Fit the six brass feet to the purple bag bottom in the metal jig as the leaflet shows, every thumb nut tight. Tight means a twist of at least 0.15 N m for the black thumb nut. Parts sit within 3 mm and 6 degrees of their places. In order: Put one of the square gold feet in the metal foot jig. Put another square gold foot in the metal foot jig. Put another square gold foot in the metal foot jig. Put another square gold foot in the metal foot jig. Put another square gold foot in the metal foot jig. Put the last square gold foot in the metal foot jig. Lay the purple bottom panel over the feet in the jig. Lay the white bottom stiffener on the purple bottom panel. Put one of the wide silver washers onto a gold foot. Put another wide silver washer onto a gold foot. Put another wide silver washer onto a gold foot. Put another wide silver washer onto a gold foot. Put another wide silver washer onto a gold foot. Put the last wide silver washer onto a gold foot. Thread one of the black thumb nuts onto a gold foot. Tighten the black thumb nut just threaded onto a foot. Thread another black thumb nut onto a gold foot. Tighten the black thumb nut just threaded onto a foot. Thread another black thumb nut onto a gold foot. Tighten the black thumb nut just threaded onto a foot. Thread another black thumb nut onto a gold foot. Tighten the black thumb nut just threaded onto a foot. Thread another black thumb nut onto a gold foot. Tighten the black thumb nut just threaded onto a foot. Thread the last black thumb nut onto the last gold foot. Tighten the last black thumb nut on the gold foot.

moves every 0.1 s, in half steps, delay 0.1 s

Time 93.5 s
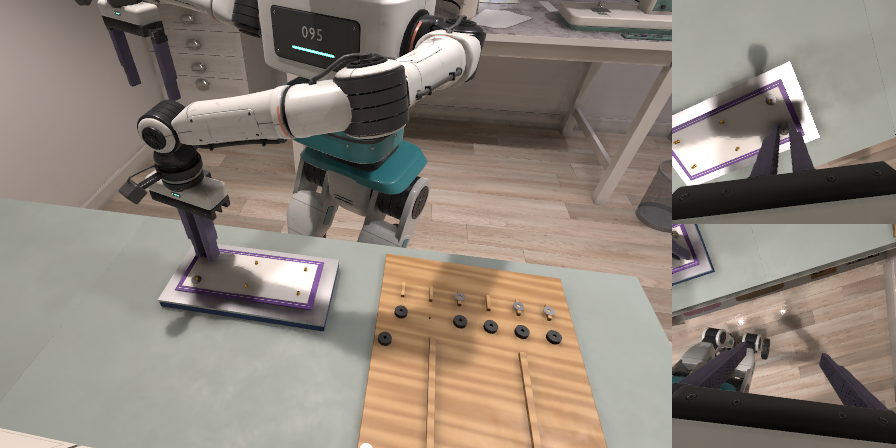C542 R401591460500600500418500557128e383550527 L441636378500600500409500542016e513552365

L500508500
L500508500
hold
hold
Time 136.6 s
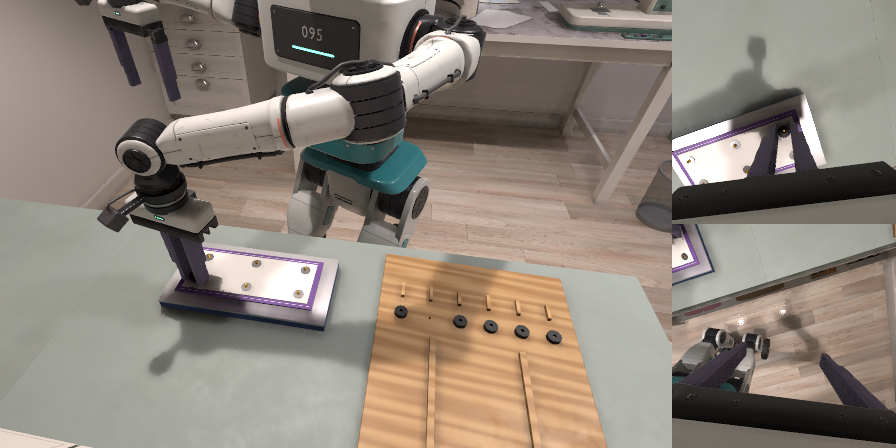C542 R401591460500600500418500557128e383550527 L438636364500600500416500554021e512554365

L500500500500608500500
L500500498500608500500
L500500498500608500500e500502500
L500500498500606500500
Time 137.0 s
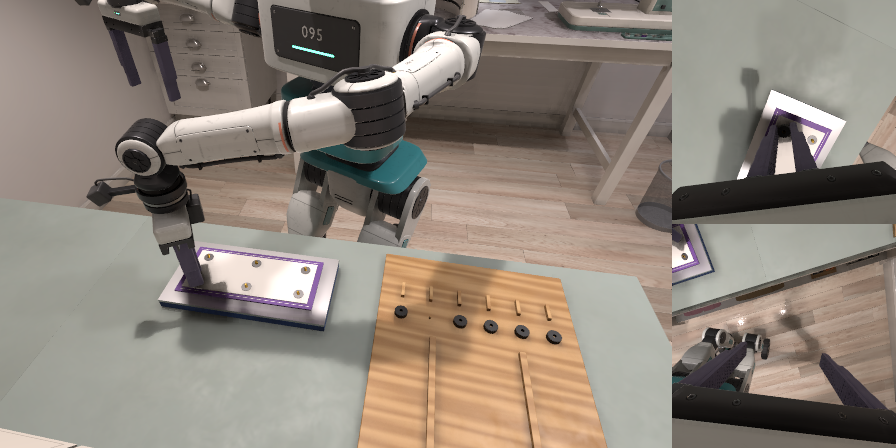C542 R401591460500600500418500557128e383550527 L438636364500600500484500599021e512556365

L500500498500608500500
L500500498500608500500
L500500498500608500500
L500500498498608500500
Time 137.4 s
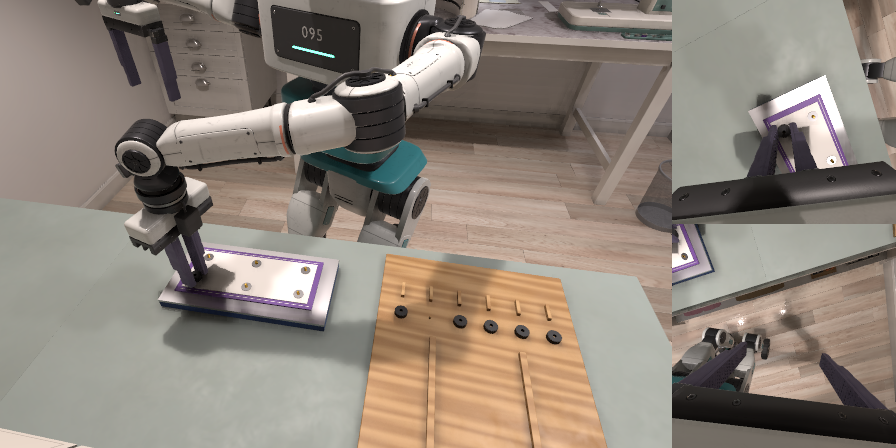C542 R401591460500600500418500557128e383550527 L438636364500600501562500579021e512557365

L500500498498608500500
L500500498500608500500
L500500498500608500500
L500500498500608502500
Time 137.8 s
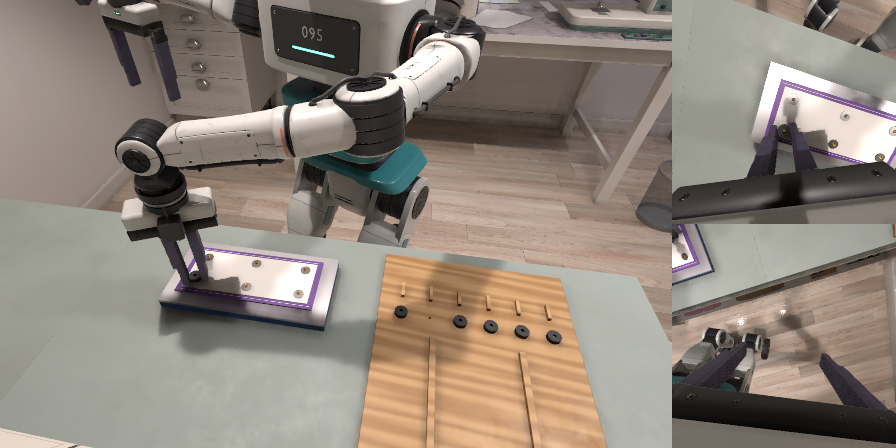C542 R401591460500600500418500557128e383550527 L438636364500600501598500518021e513558365

L500500498498608502500
L500500498498608500500
L500500498498608500500e496496501
L498500498500608500500
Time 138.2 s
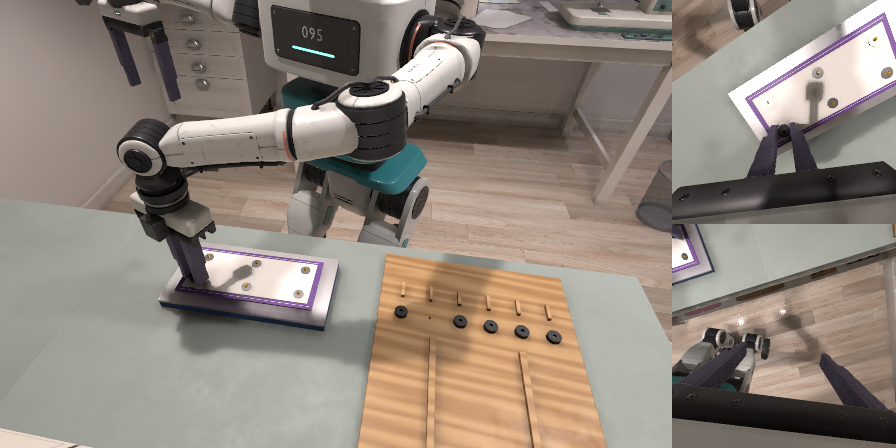C542 R401591460500600500418500557128e383550527 L438636364500600500579500439021e513559365

L498500498500600500510
L500500498498562500508
L500500498498522500500
hold
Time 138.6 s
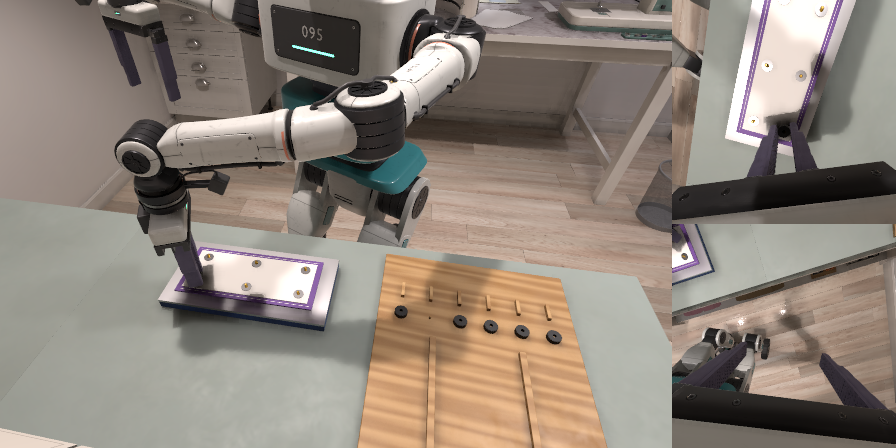C542 R401591460500600500418500557128e383550527 L438636364500600501523501403021e513559365

hold
hold
L500500502500492500500
L500500502500454500500
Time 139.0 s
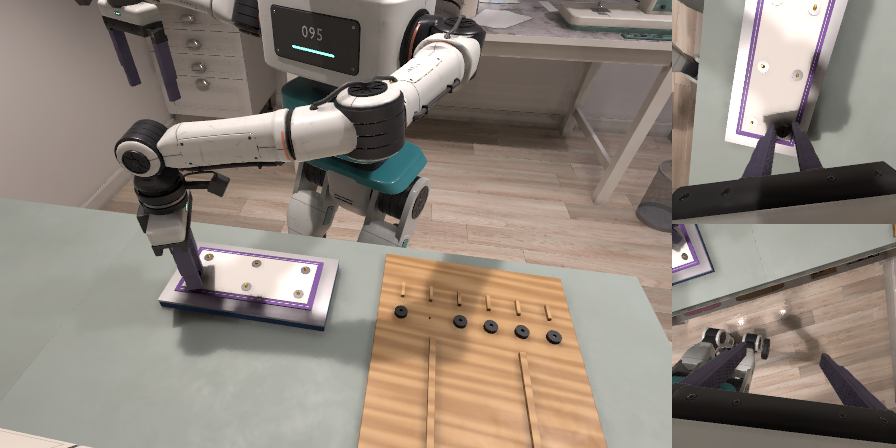C542 R401591460500600500418500557128e383550527 L438636364500600500522500402029e513559365

L500500502500412500500
L500500500500394500500
L500500500500392500500
L500500500500392500500
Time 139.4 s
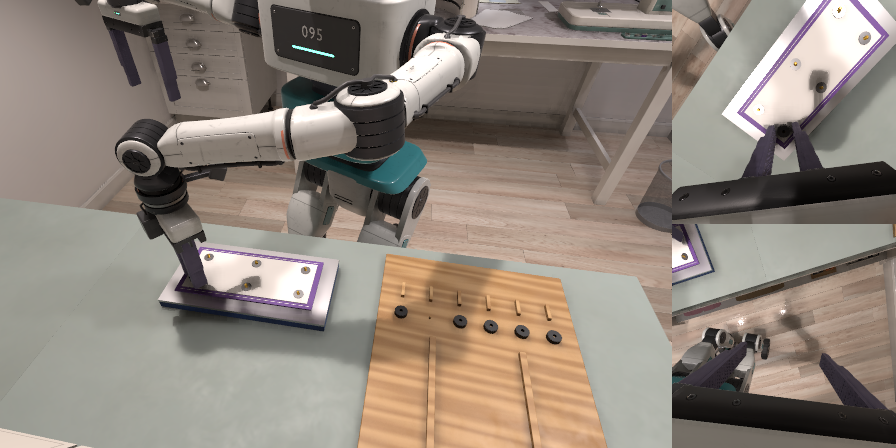C542 R401591460500600500418500557128e383550527 L438636364500600500577500437029e513559365

L500500500500392500500
L498500500500392500500
L498500500500392500500e500488502
L500500502500390500500
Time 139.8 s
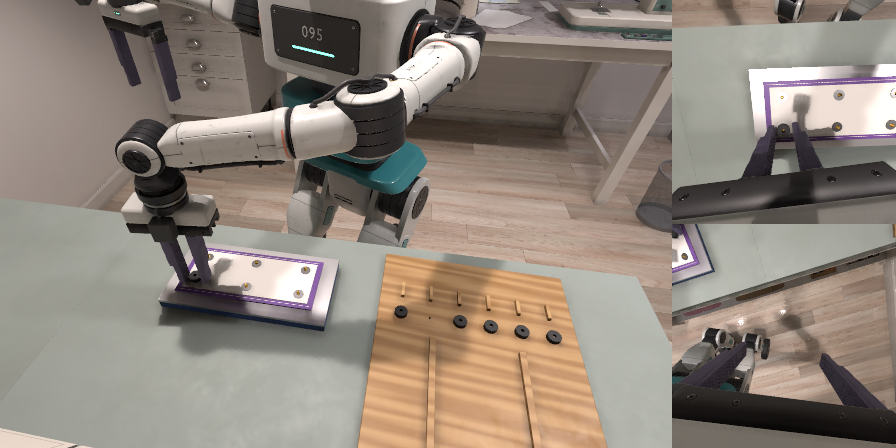C542 R401591460500600500418500557128e383550527 L438636364500600500599500515029e512557365

L502500500500390500500
L500500500500392500500
L500500500500392500500
L500500500500392500500
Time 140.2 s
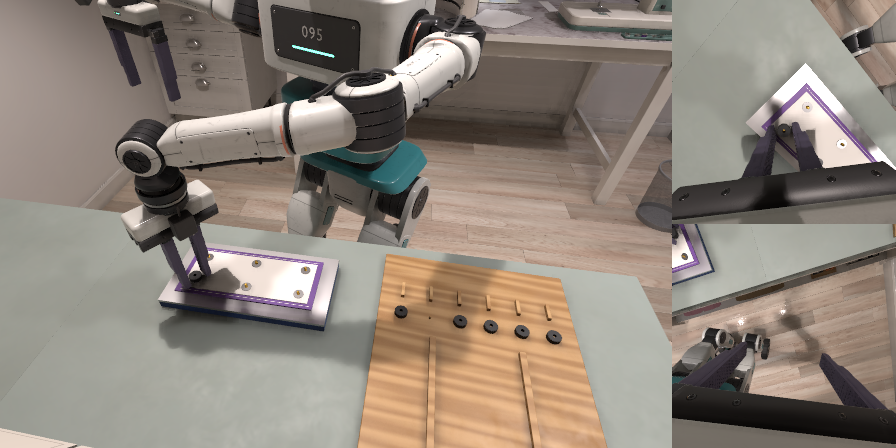C542 R401591460500600500418500557128e383550527 L438636364500600500563500577029e512556365

L500500500500392500500
L500500500500392500500
L500500500500392500500
L500500500500392500500
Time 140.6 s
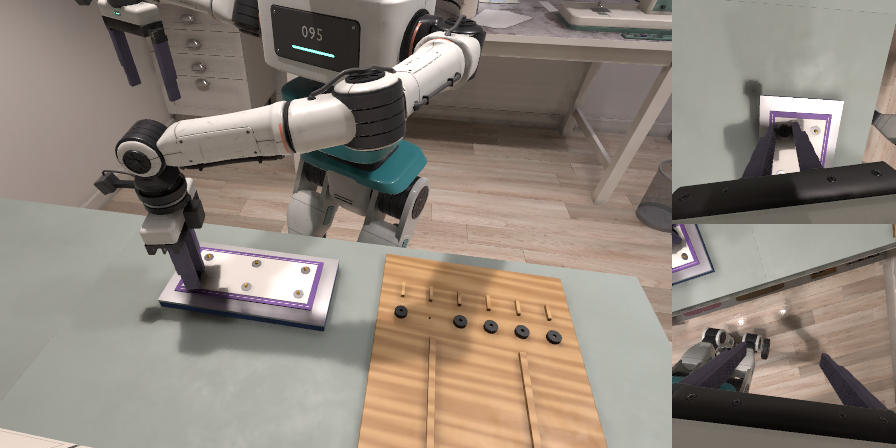C542 R401591460500600500418500557128e383550527 L438636364500600500475500597029e512555365

L500500500500392500500
L500500500500392500500
L500500500500392500500
L500500500500390498500e493488505
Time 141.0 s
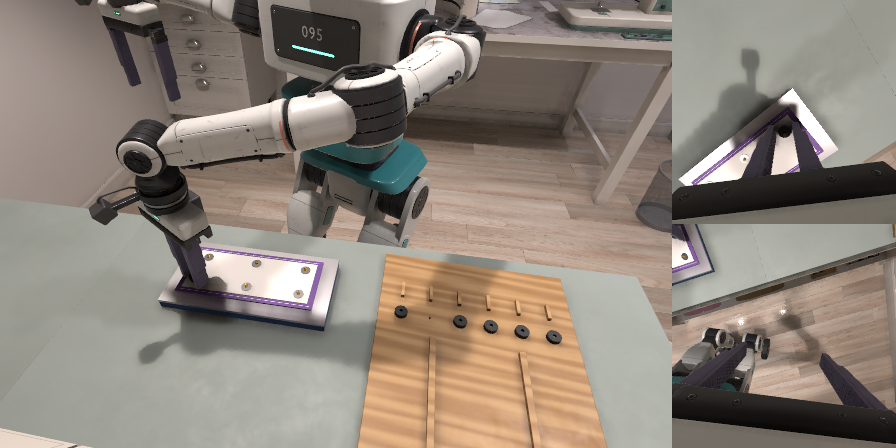C542 R401591460500600500418500557128e383550527 L438636364500600500412500547029e512554365

L500500500500390498500
L500500500498392500500
L500500500498392500500
L500500500500392500500
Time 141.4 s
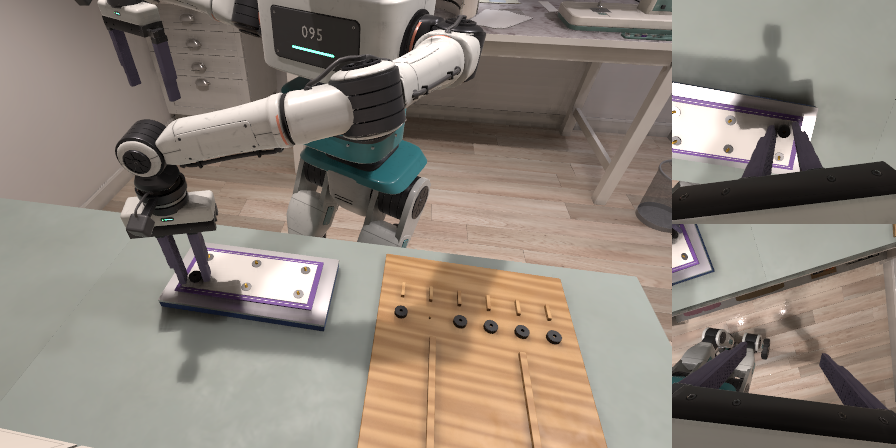C542 R401591460500600500418500557128e383550527 L438636364500600500406500465029e511552366

L500500500500400500471
L500500500500438500500
L500500500500478500500
hold
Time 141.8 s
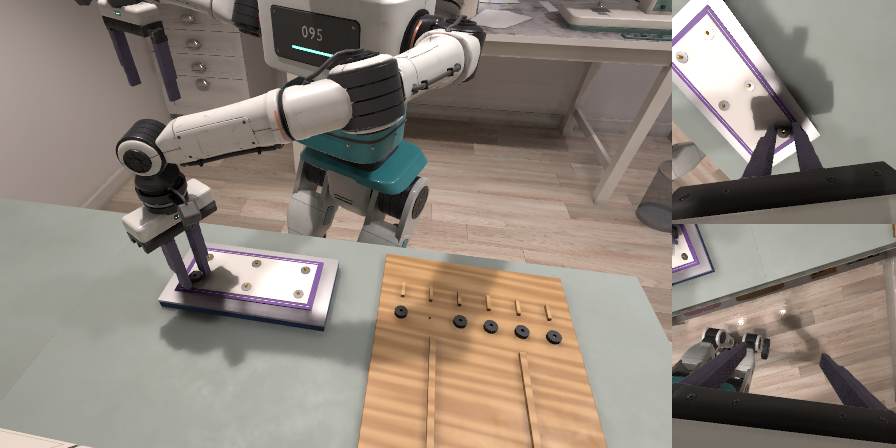C542 R401591460500600500418500557128e383550527 L438636364500600500442500419021e511551366

hold
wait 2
L500500500500546500500
L500500500500592500500
L500500500500608500500
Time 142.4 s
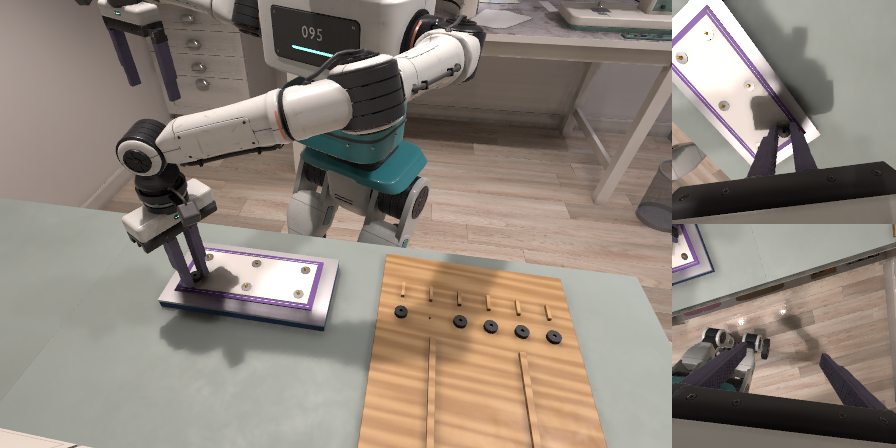C542 R401591460500600500418500557128e383550527 L438636364500600500424500435021e511552366

L500500500500608500500
L500500500500608500500
L500500500500610500500
L500500498500610500500
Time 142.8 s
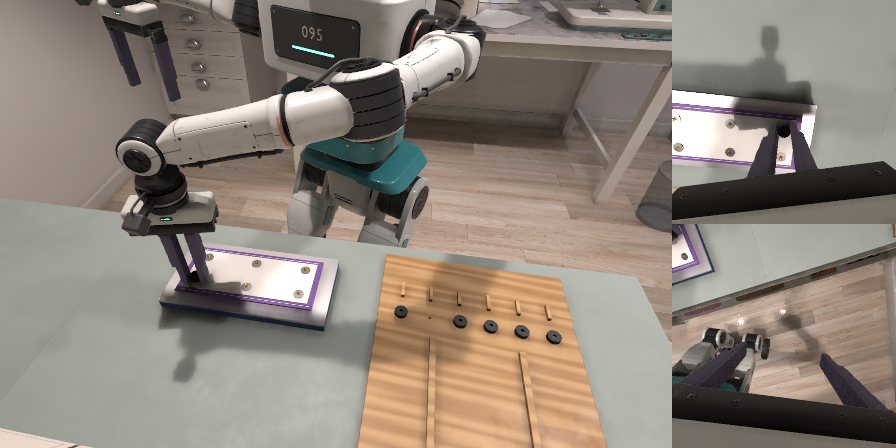C542 R401591460500600500418500557128e383550527 L438636364500600500400500503021e512553366

L500500498500608500500
L500500498500608500500
L500500498500608500500
L500500498500608500500e502498500
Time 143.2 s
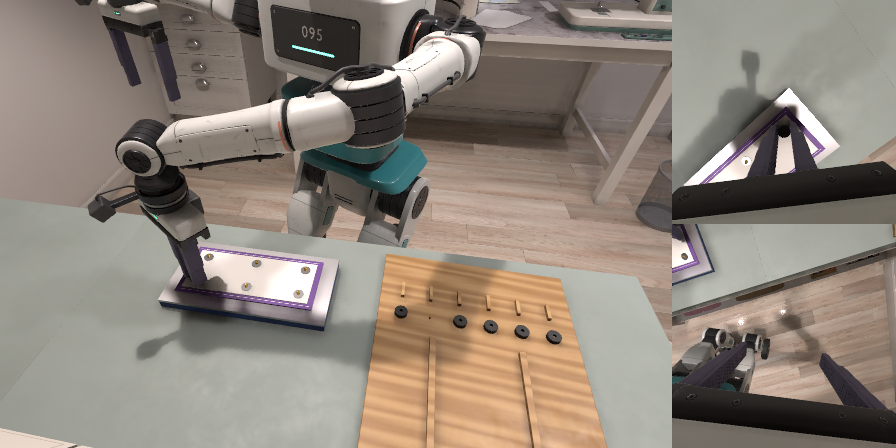C542 R401591460500600500418500557128e383550527 L438636364500600500444500583021e512556365

L500500498500608500500
L500500498498610500500
L500500498498610500500
L500500498500608500500
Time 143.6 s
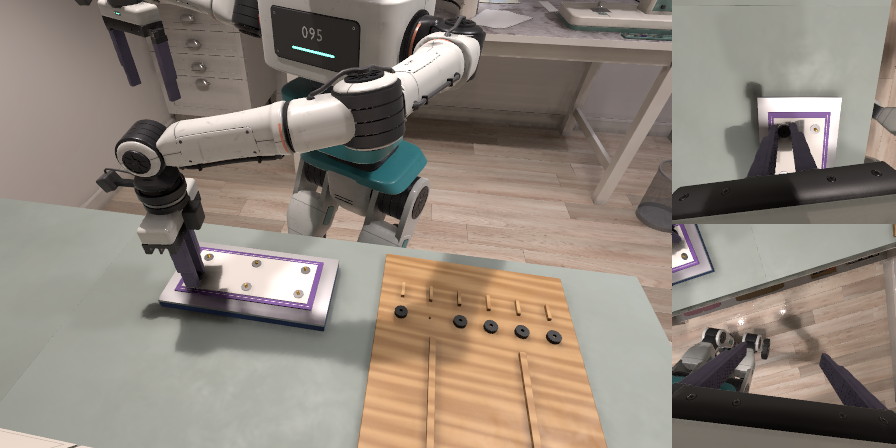C542 R401591460500600500418500557128e383551527 L438636364500600500524500597021e512556365

L500500498500608500500
L500500498500608500500
L500500498500608500500
L500500498500608502500
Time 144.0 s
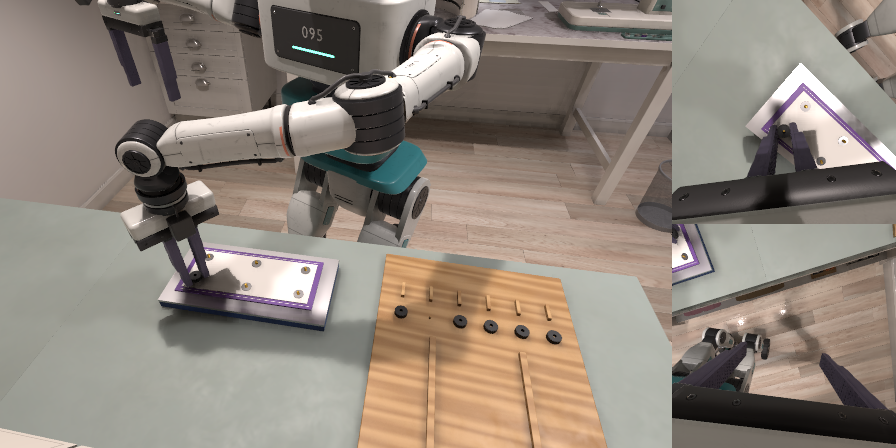C542 R401591460500600500418500557128e383551527 L438636364500600501582499557021e512557365

L500500498498610502500
L500500498498610500500
L498500498498608500500
L498500498500608500500
